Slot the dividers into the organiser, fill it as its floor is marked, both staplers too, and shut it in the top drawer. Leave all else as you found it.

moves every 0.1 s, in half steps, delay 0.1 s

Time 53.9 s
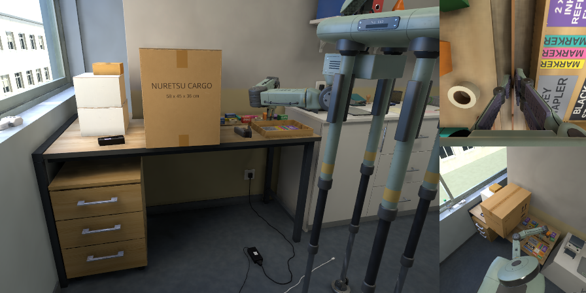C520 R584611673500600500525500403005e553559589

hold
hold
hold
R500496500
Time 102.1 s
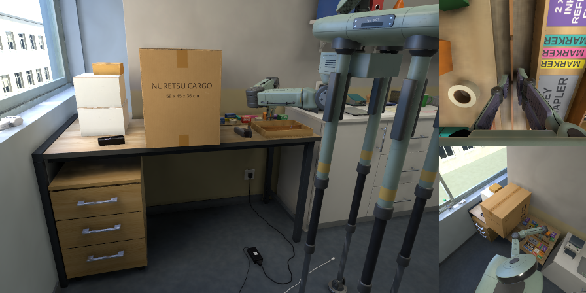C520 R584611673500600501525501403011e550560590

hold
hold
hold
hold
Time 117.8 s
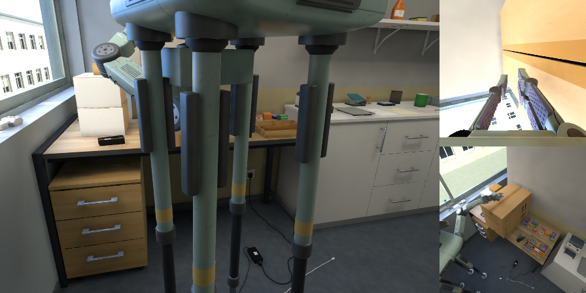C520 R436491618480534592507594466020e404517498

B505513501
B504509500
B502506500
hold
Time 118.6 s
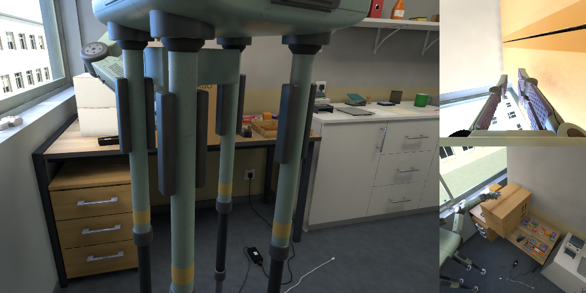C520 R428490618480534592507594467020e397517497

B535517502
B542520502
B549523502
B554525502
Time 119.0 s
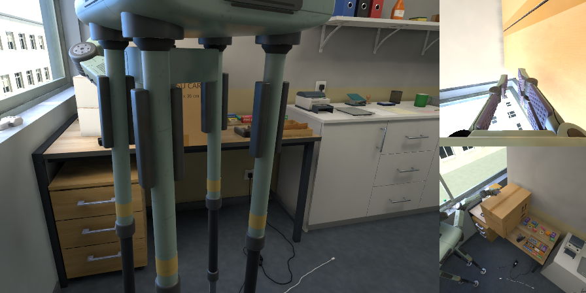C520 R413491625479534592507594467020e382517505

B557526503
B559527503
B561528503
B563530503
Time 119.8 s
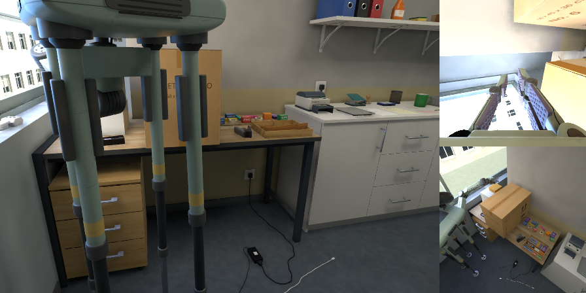C520 R359491653478534591508594467020e331517532

B550523502
B544520502
B538517502
B530514501
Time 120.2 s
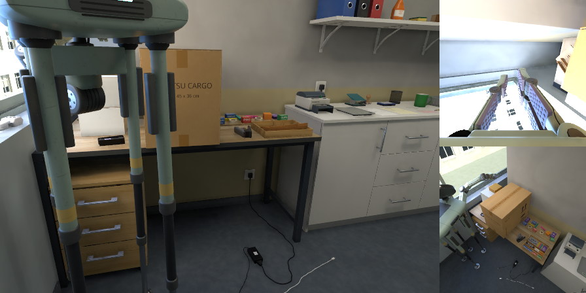C520 R336491665477534591508594467020e309517543

B523511501
B515507501
B508504501
hold
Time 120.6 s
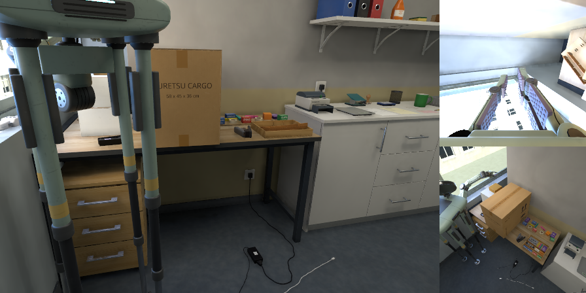C520 R324491670477534591508594467020e298517549

hold
hold
hold
hold
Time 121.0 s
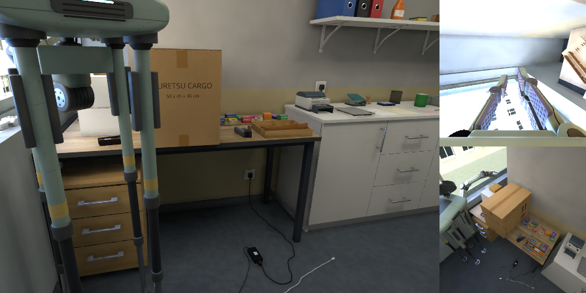C520 R324491670477534591508594467020e298517549

hold
R476520499497498500500
R451546499496496499500
R426568497493494496500e470538476
R415580500490494496500e472538475
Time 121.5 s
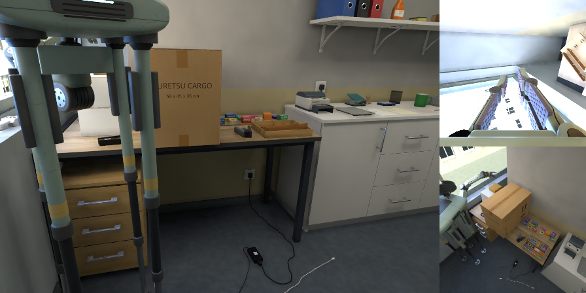C520 R319496670475536590509593465020e295520548

R412588511483494491500e483536491
R418592525477496483500e496534510
R425594541472500477500e513528535
R432594551467502470500e530520552
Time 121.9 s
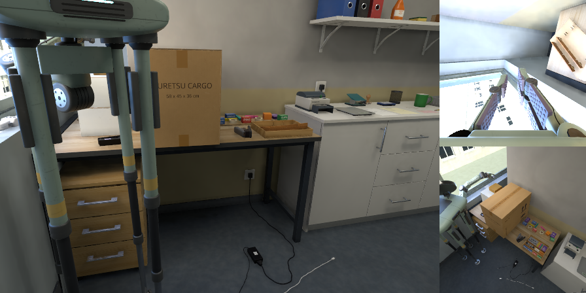C520 R300514673475548584518587455020e291528546

R443598548466502469500
R455602540468498467500
R475604525472488466500
R489608514476476465500
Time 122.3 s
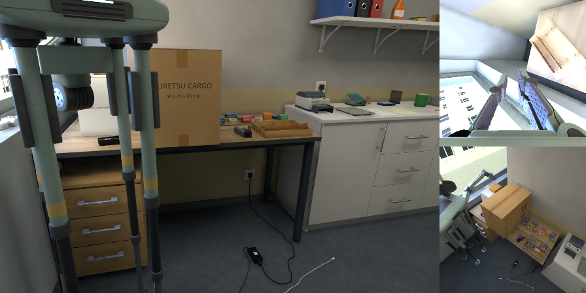C520 R287536683490571569535568435020e300532559

R501610504479470465500e523528531
R508610497479470467500e517530525
R508610494477472466500e523534525
R513614496479472465500e525536528
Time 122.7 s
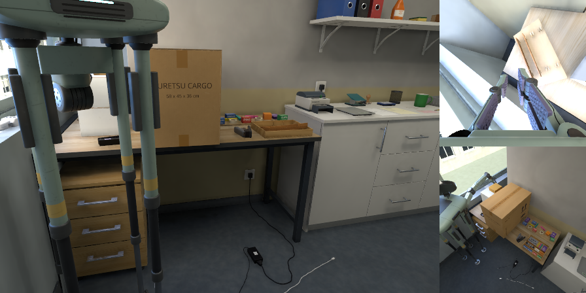C520 R287560684499584555563543435020e306538567

R513604496483474469500
R511596497489476475500
R511586497494480477500
R511584497496482479500
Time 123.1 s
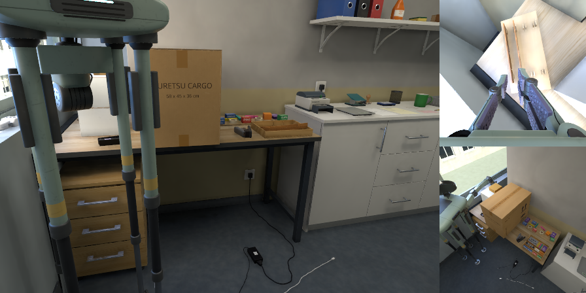C520 R289583684510589544582518446020e310547572

R510570499497484483500
R510556499497488486500
R504530499499494493500
hold
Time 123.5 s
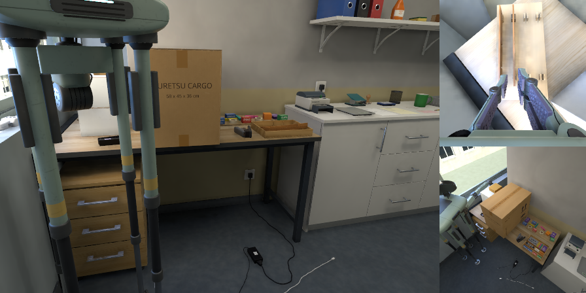C520 R292599683517588544590504456020e310556571

R500500500500500500500
hold
R500502500
R500514500
R501528499
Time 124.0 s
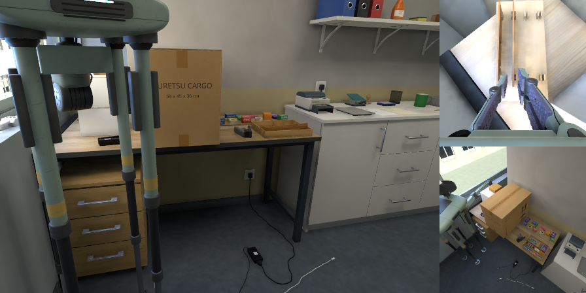C520 R292600683518588544590504457020e310557571

R501530499
R500524500
R500520500e499504499
R500516500
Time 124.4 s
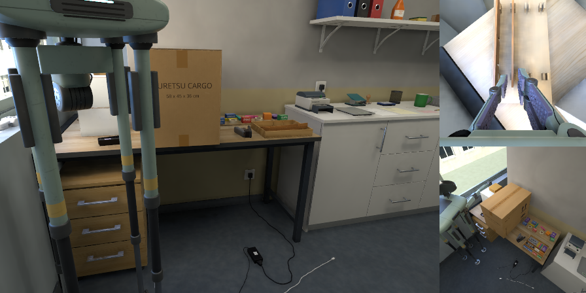C520 R292606683518588544590504457020e310560571

R499508499
hold
hold
R500500500500500500480
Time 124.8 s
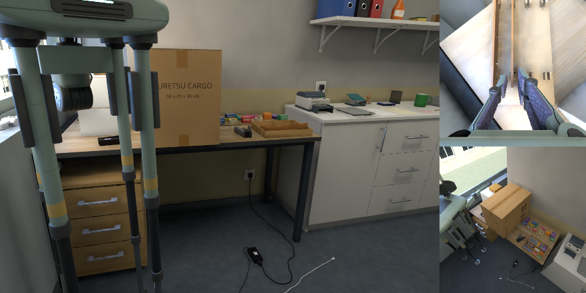C520 R292608683518588544590504457020e309561570

hold
hold
hold
hold
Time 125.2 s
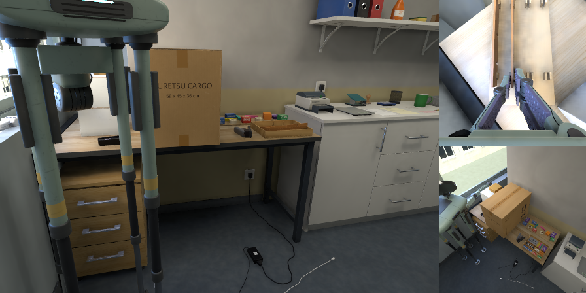C520 R292608683518588544590504457004e309561570

hold
hold
hold
hold
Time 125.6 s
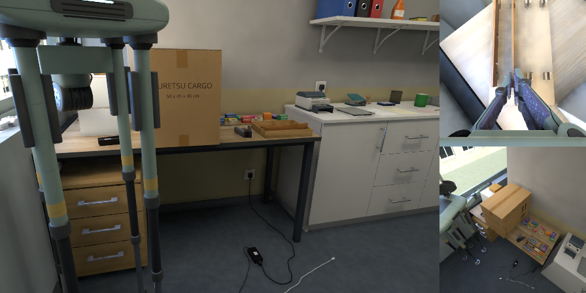C520 R292608683518588544590504456003e309561570

hold
R499500501499492499500
R497498500500486497500
R497498500500484497500
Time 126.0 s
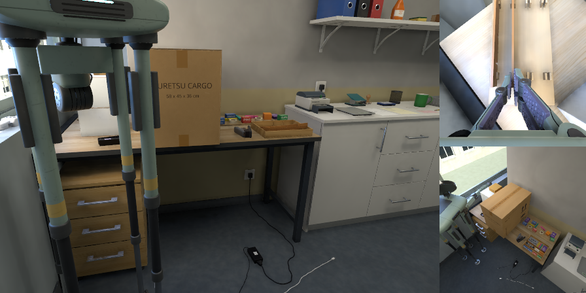C520 R292608683517588544591503458003e309561570

R496500499500486497500
R499500499499486499500
R503500497499484499500
R507500496499488499500
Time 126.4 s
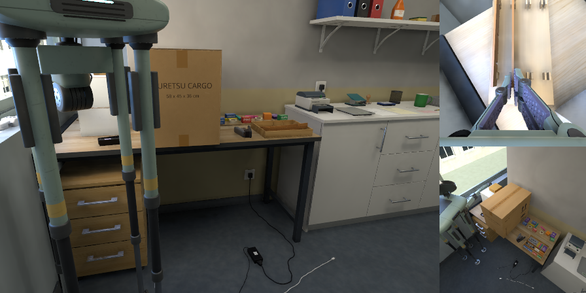C520 R291608683514588545595501469003e307562568

R511500494500492497500
R517500494
R520500494
R514500497
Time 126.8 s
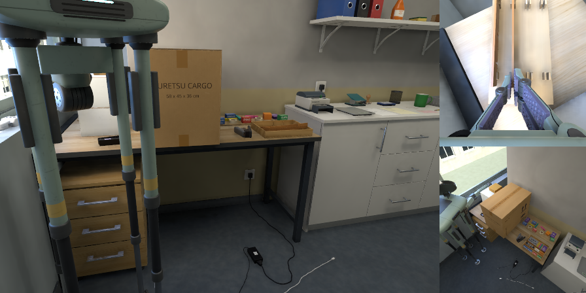C520 R294608682511588546597500476003e305564565

hold
hold
R501488501
R500472500
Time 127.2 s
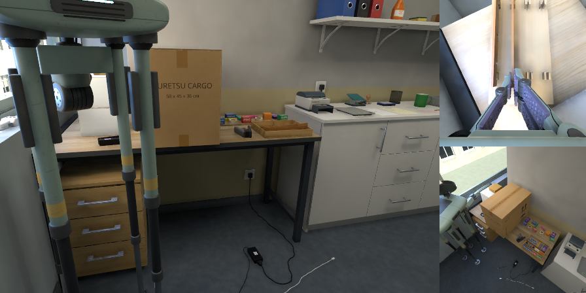C520 R295608681511588546597500476003e304565565

R497456500500502500500e497470506
R493450501500506503500
R487442501501514504500
R487438499504524507500
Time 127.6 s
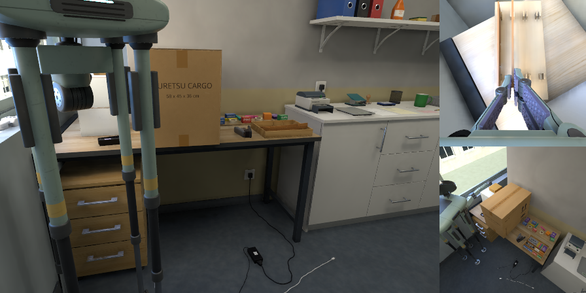C520 R295598681512588545596501472003e304560566

R490434496507534510500
R493434493508544511500
R494432492507548513500
R497430492510546513500
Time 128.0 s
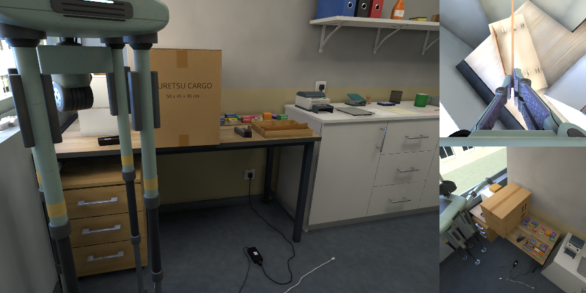C520 R292584680519587546584510447003e305552567

R501424490514544514500
R503416489520544514500e489466486
R510406487524544513500e483466480
R514400486527542513500
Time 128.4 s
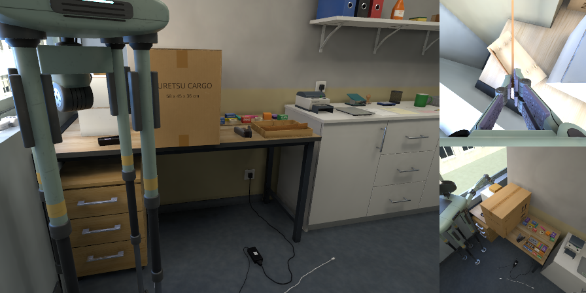C520 R293566678525584549560526424003e305544567

R518396487528544514500
R518396487530544513500
R521398487530544513500
R523402489530540513500
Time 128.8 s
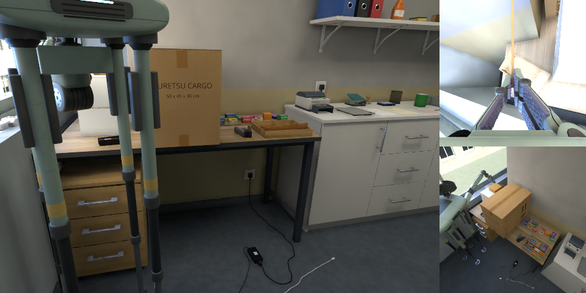C520 R297543675534575556529548418003e302537564

R531402492535530513500e486480483
R541404496542520511500e469506469
R549410499548508509500e460536463
R558416501549502504500e463546463
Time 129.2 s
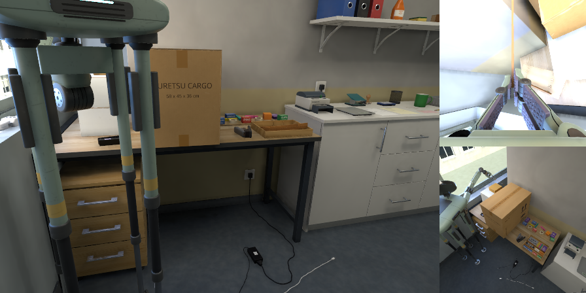C520 R304522673540561568508572431003e300534560

R571424500544498504500
R582432500534494503500
R595440501521490501500
R605450503513488501500
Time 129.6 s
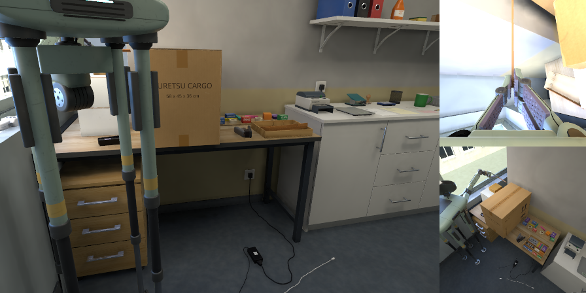C520 R321506674535540585506589455003e294541554

R612454502507488501500e514466511
R612456502506488500500e521456518
R607458500506488500500e525454520
R600462502507490501500e531456525
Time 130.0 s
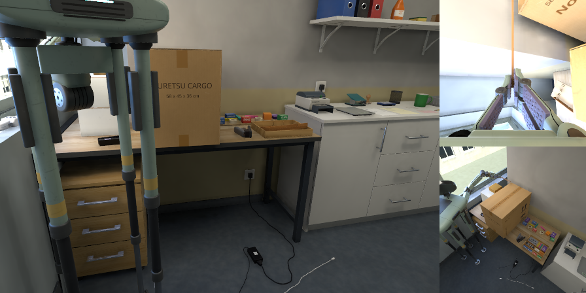C520 R345496674527535590510592461003e297534557

R574470500504492501500e527462518
R548480500503494500500
R523490500
hold
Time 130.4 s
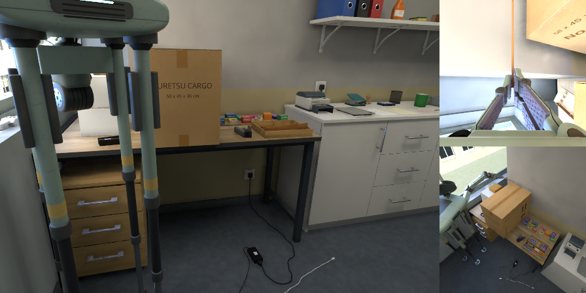C520 R359490674521533592511593465003e303526561

hold
hold
R500500500 B495499500
B486497500
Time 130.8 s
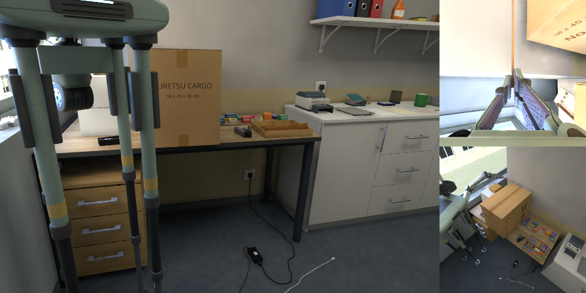C520 R359490674521533592511593465003e303526561

B476495499
B468493499
B460492499
B452490499
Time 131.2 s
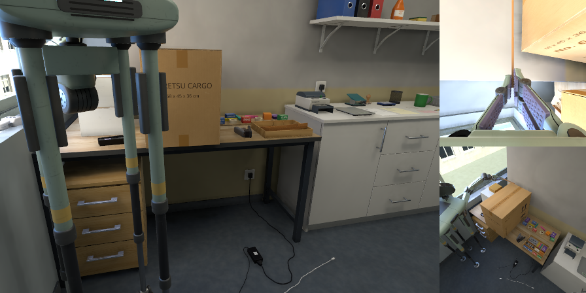C520 R368490667521533592511593464003e311526555

B446489499
B441488499
B436487499
B434487498
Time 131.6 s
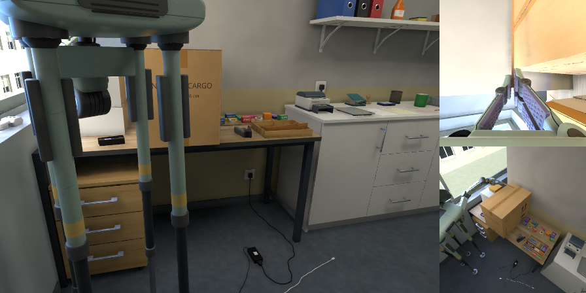C520 R387490650522533592511593464003e328526540

B433486498
B434486499
B435487499
B438488498
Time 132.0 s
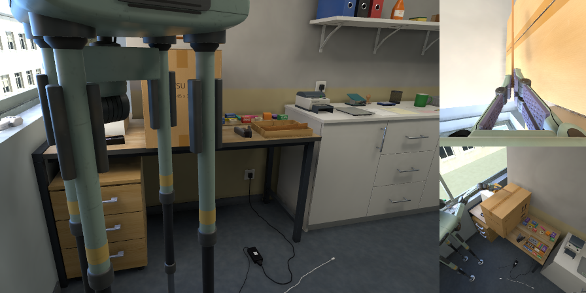C520 R411490630522533592511593465003e351526520

B442488498
B448489499
B454491499
B461492499
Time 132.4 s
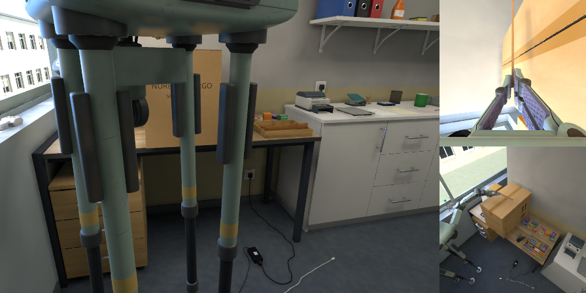C520 R430490613522533592510593464003e370526503

B469494500
B480496500
B489498500
B497498500
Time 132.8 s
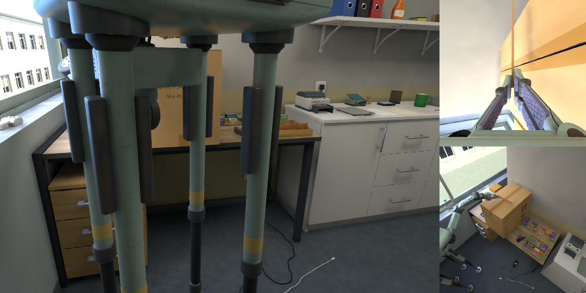C520 R439490605522533592510593465003e381526493

B499497500
B498494499
B496490499
B495485499
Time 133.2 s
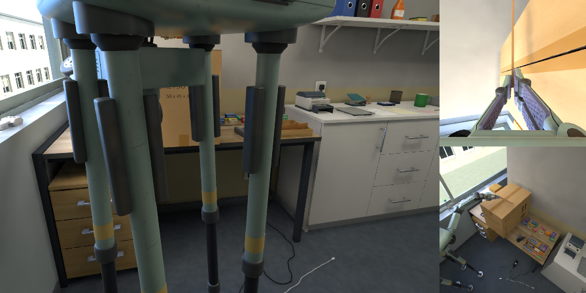C520 R441490605523533592510593464003e383526493

B493482499
B492479499
B491476499
B490473499
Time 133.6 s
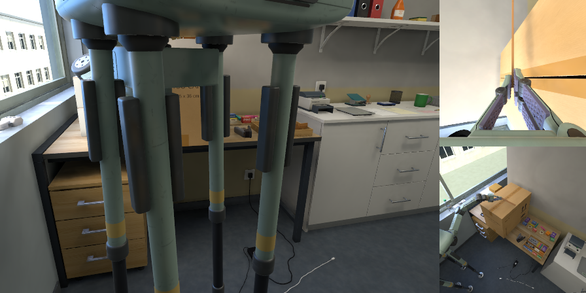C520 R450490608523533592510593464003e391526496

B489470498
B488467498
B487465498
B487463498
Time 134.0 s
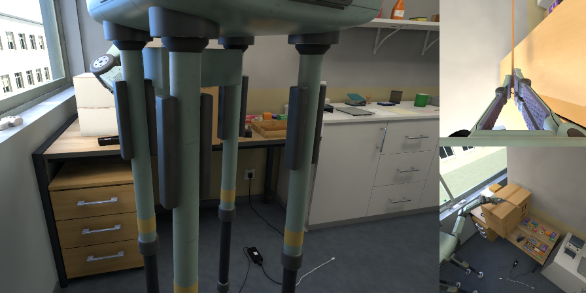C520 R466490612523533592510593464003e405526500

B486461498
B485460498
B484459498
B484457498
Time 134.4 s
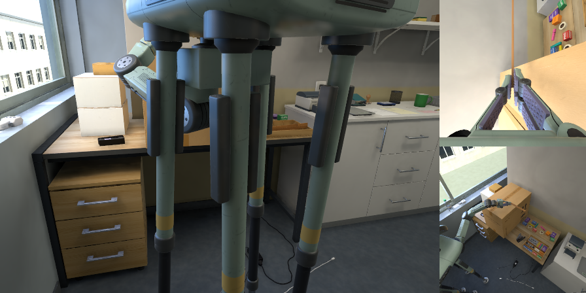C520 R485490617524533591510593464003e423526505

B484455498
B484455498
B484456498
B484456498
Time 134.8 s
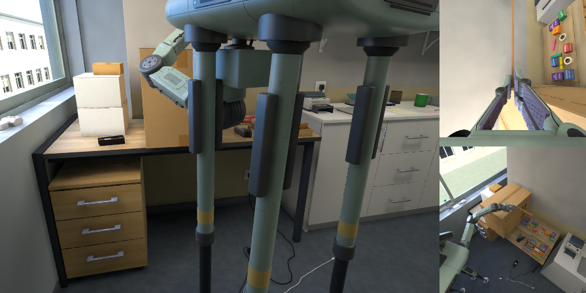C520 R506490622524533591510593464003e443526511

B484458497
B485458497
B485458498
B485459498
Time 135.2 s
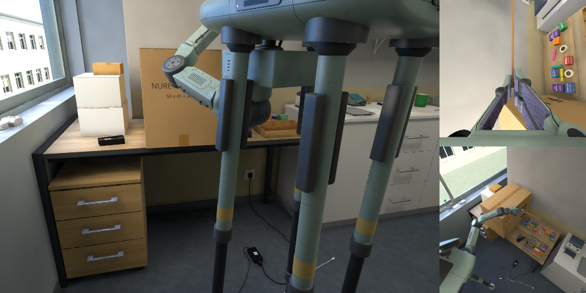C520 R527490627525533591509593464003e464526516

B486461498
B487464498
B487466498
B488469498
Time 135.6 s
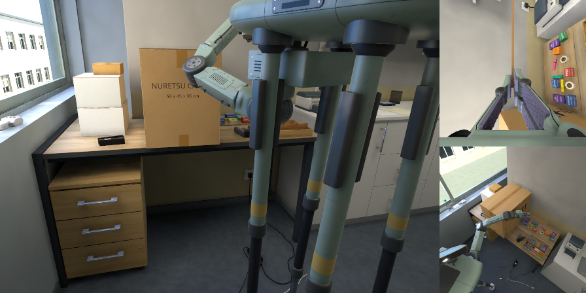C520 R546490632526533591509593464003e482526521

B489471499
B491474499
B492476499
B493480499
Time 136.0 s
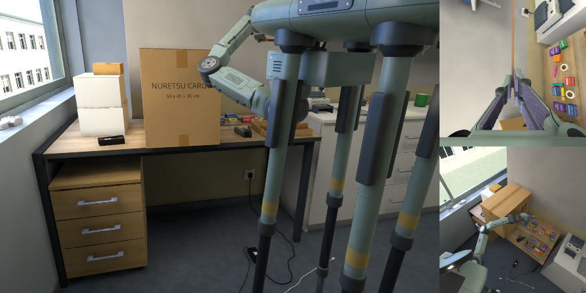C520 R560490635526533591509593464003e496526525

B494484499
B495487499
B497491499
B498495500
